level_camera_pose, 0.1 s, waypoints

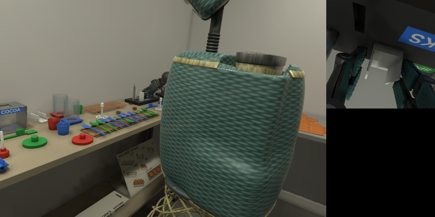R -96 347 1667, -64 65 42, -55 0 -84, 52. Base. Camera 404, 3 26 96, 99 -10 0
R476587667436565542445500416052 B500500500

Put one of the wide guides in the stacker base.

R476587667437566541445500416012
